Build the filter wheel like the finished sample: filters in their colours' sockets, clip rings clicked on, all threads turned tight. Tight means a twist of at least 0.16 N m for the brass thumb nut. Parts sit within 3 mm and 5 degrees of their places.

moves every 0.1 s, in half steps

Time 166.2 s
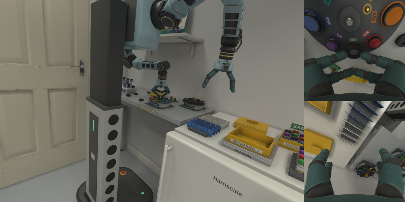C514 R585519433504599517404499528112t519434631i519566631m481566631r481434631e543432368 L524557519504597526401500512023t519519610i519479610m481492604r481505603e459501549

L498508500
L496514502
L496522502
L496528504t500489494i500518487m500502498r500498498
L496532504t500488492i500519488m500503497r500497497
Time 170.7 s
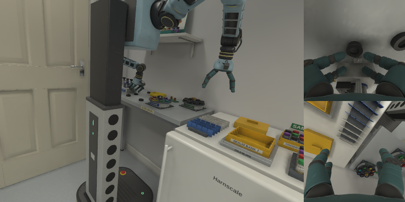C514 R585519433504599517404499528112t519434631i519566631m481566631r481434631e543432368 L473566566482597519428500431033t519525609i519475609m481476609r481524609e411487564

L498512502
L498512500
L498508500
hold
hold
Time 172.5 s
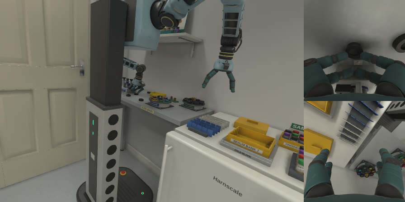C514 R585519433504599517404499528112t519434631i519566631m481566631r481434631e543432368 L472567566482597519428500431022t519519609i519480609m481493601r481507601e411488564

L500496498t500485489i500522483m500506497r500494497
L502490496500502500500t500485490m500504499r500496499
L507478485
L516466471500506500500t500487492i500520486m500503499r500497499
L526454448500508500500t500490495i500516490m500499501r500501501
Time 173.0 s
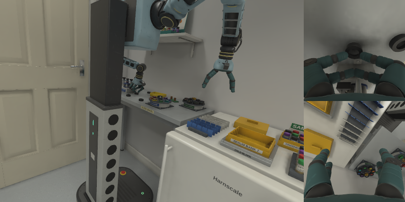C514 R585519433504599517404499528112t519434631i519566631m481566631r481434631e543432368 L474565564482597519427500432021t519518608i519480610m481494602r481506602e411488564

L540444425500514500500t500494497i500511493m500495503r500505503
L549440408500516500500i500512493e548532492
L556440397500518500500t500493496i500513491m500498501r500502501
L559444391500518500500t500492496i500515490m500501499r500499499
L561452389498520500500t500490494i500517488m500505497r500496497
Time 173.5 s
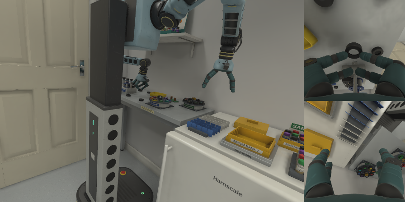C514 R585519433504599517404499528112t519434631i519566631m481566631r481434631e543432368 L483554547485597521420501440021t519518609i519480610m481490604r481510604e420494562

L561458385498520500500t500489493i500519486m500506496r500494496
L563466385500520500500t500490494i500518487m500504498r500496498
L565476382500520500500t500493496i500513491m500497502r500502502e604540451
L565486380500520500500t500495498i500510494m500494504r500505504e617524462
L563496385500518500500r500505503e617512464
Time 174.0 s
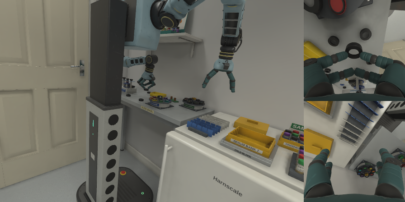C514 R585519433504599517404499528112t519434631i519566631m481566631r481434631e543432368 L495548525487597523413500451021t519518609i519480610m481492604r481508604e438503554

L559508393500516500500i500511493m500497501e605510459
L551518410500514500500t500493496i500512492m500501499r500500499
L540524426498512498500t500491494i500514490m500504497r500497497
L528524448498508498500t500490493i500516489m500506496r500495496
L517522466t500489492i500517487m500506496r500494496
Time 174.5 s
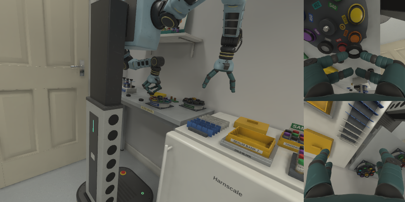C514 R585519433504599517404499528112t519434631i519566631m481566631r481434631e543432368 L505551508489596524409500459021t519518610i519480610m481492604r481509604e455505545

L509518481t500488492i500519486m500505497r500495497
Lt500491494i500515490m500499501r500500501
Lt500494497i500510494m500494504r500505504
Lt500495497i500509494r500506504
hold
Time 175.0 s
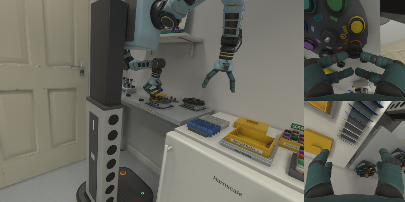C514 R585519433504599517404499528112t519434631i519566631m481566631r481434631e543432368 L507553505489597524408500460021t519518610i519480610m481490605r481510605e456506543

Lr500502501
Lt500494497i500510494m500500499
Lt500493496i500511493m500501499r500498499
Lm500502499
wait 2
L494504498
L492508499
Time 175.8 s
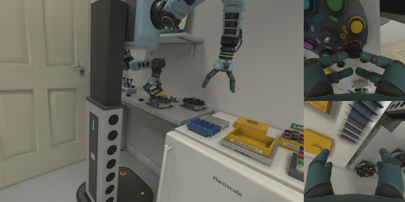C514 R585519433504599517404499528112t519434631i519566631m481566631r481434631e543432368 L507554505490597524408500460021t519518610i519481610m481490605r481510605e456506543

L492514499
L494516498
L496514498t500494496i500510494m500499500r500501500
L498512500
L498508500
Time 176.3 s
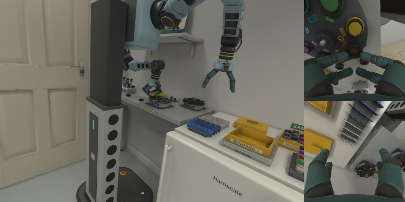C514 R585519433504599517404499528112t519434631i519566631m481566631r481434631e543432368 L506556505490597524408500460021t519518610i519480610m481490605r481511605e455506543

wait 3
Lt500493496i500511493m500501500r500499499
hold
hold
L498502500
L498508500
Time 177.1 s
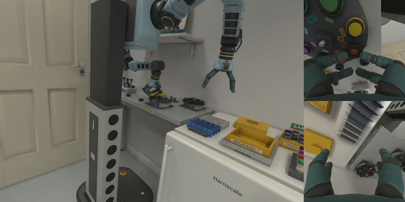C514 R585519433504599517404499528112t519434631i519566631m481566631r481434631e543432368 L506557505490597524408500460021t519518610i519481610m481490605r481510605e455506543

L496514500
L496522502t500492495i500512492m500501499r500499499
L496528502t500491495i500514491m500503498r500497498
L496532504t500489494i500517490m500505496r500495497
Lt500488493i500519489m500506495r500493496
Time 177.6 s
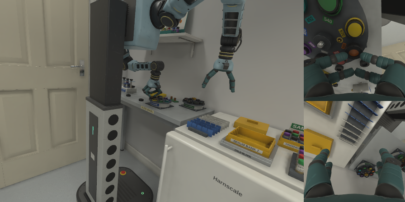C514 R585519432504598517404499528112t519434631i519566631m481566631r481434631e543432368 L506558505491597522408501460022t519518607i519480607m481493603r481507603e454506543

L496526504t500487492i500521487m500506495r500493495
L498516502t500486492i500522486m500506496
L498506502
L498500500m500505497r500496497
L498496500
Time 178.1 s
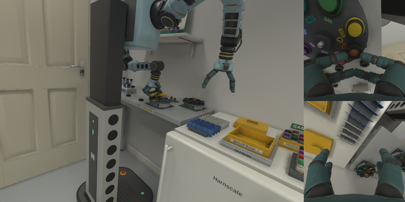C514 R585519433504598517404499528112t519434631i519566631m481566631r481434631e543432368 L506558505491597522408500460021t519518608i519480608m481494602r481506602e454506543

hold
L498498500
hold
Lt500487491i500520486m500503498r500497498
hold
Lt500487492i500519488m500502499r500498499
Lt500490494i500514491
L498498500t500497498i500505497m500501499r500499499
L498494502t500501500i500499500m500499500r500501500
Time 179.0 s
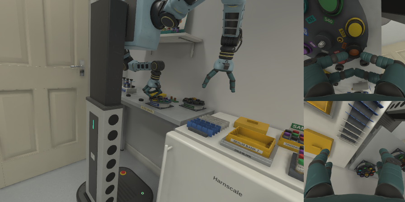C514 R585519433504599517404499528112t519434631i519566631m481566631r481434631e543432368 L506557505490597524408500460021t519518609i519480609m481494603r481506603e454506543

L497484512500502500500t500504500i500497500m500497500r500503500
L496470528500504500500t500506500i500495500m500495500r500505500
L495464559500508500500t500506501i500495501m500486504r500513504
L493464591500510500500t500503500i500497500m500486505r500514505
L492470621500514500500m500488505r500512505
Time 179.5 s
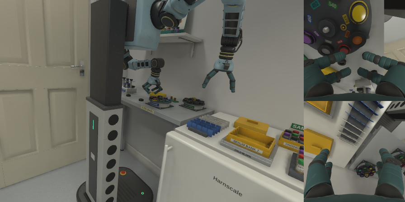C514 R585519433504598517404499528112t519434631i519566631m481566631r481434631e543432368 L506553512491597524407500463032t519524609i519476610m481483606r481517606e453504548

L491478641500516500500m500493503e451452588
L490488651502516500500m500496502r500504502e445444587
L491496655502516500500
L491502655500516500500
L491508657500518500500r500501500
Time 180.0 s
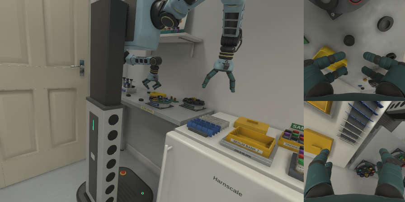C514 R585519433504599517404499528112t519434631i519566631m481566631r481434631e543432368 L505550540493597524404500473033t519524609i519475609m481476609r481524609e442494564

L491512657500518500500m500499500r500501500
L491516657502518500500
L491522655502516500500
L490526653502516500500
L490530647502516498500
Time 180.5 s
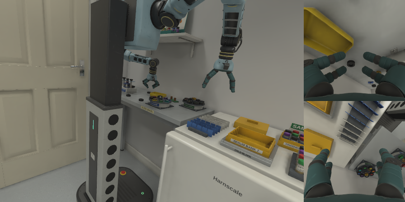C514 R585519433504599517404499528112t519434631i519566631m481566631r481434631e543432368 L504554570495597525401499484033t519524609i519475609m481475609r481525609e433486572

L491534637502514498500
L492536619502512498500
L494538601502510500500
L494538579502508500500
L497536556502506500500
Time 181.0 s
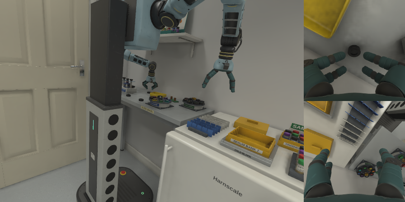C514 R585519433504599517404499528112t519434631i519566631m481566631r481434631e543431368 L503561593498597526400500492033t519524609i519475609m481475609r481525609e432483573

L497532534
L497524518
L497516508500502498500
L496508502
hold
